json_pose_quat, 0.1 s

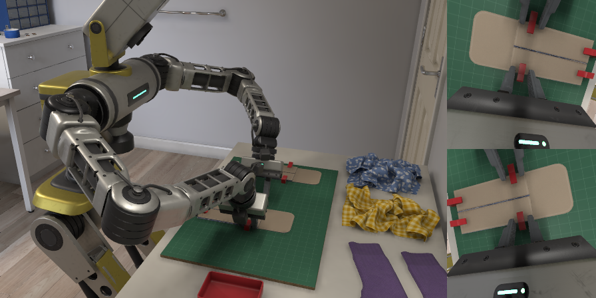R 405 -31 27, 2 51 -86, 100 -4 0, 26. L 409 75 27, -2 -41 -91, -100 4 0, 26. Base. Camera 595 -961 638, -24 89 -39, 96 27 0
{"right": {"position": [0.405, -0.031, 0.027], "rotation": [0.183, -0.694, -0.670, -0.191], "gripper": 0.026}, "left": {"position": [0.409, 0.075, 0.027], "rotation": [0.153, 0.678, -0.704, 0.147], "gripper": 0.026}, "base": [0.000, 0.000, 0.000]}

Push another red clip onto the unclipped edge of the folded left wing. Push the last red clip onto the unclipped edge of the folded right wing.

{"right": {"position": [0.405, -0.033, 0.031], "rotation": [0.183, -0.693, -0.670, -0.192]}, "left": {"position": [0.409, 0.076, 0.031], "rotation": [0.153, 0.678, -0.704, 0.148]}}
